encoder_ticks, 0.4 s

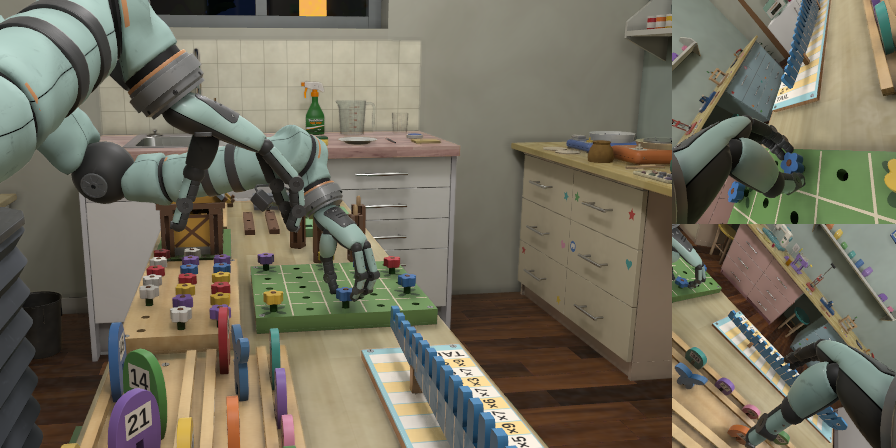R joints 43 54 -35 134 79 -121 106, 430 -184 198, 0 0 -100, 100 0 0, 81, tips 13 -10 103, 18 89 104, 3 90 105. L joints 39 12 -9 71 59 -81 -7, 581 124 26, 0 0 -100, -71 71 0, 26, tips 13 -20 105, 20 -59 105, 6 -60 105. Torso joints 265. Base. Camera 424 -813 334, 15 96 -22, 99 -15 0
2533,2659,1653,3575,2949,672,3257,81,13,-10,103,18,89,104,3,90,105,2495,2185,1947,2859,2723,1122,1966,26,13,-20,105,20,-59,105,6,-60,105,265,0,0,2048

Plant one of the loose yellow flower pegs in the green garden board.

2534,2659,1653,3576,2949,671,3259,81,13,-10,103,18,89,104,3,90,105,2472,2200,1949,2949,2755,1047,2018,35,13,-15,105,20,-63,105,6,-63,105,265,0,0,2048
